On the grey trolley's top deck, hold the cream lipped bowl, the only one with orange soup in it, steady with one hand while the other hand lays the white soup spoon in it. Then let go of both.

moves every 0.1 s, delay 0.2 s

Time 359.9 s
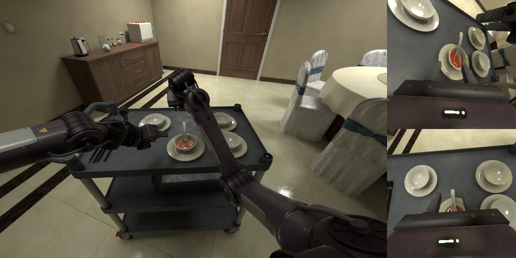C537 R487587398496579561600500507050e533604312 L466600364541563566587451492050e393537259

hold
hold
hold
hold
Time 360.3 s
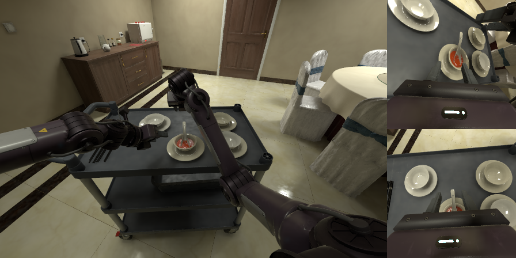C537 R487587398496579561600500507050e533604312 L466600364541563566587451492050e393537259

hold
hold
hold
hold
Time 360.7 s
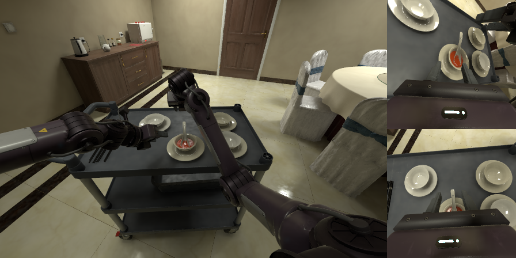C537 R487587398496579561600500507050e533604312 L466600364541563566587451492050e393537259

hold
hold
hold
hold
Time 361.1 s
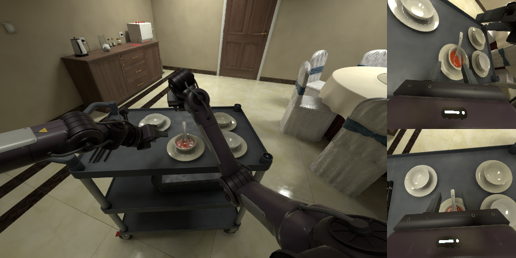C537 R487587398496579561600500507050e533604312 L466600364541563566587451492050e393537259

hold
hold
hold
hold
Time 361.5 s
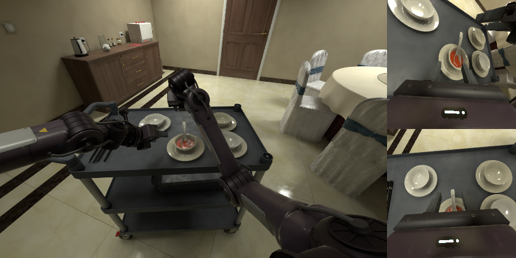C537 R487587398496579561600500507050e533604312 L466600364541563566587451492050e393537259

hold
hold
hold
hold
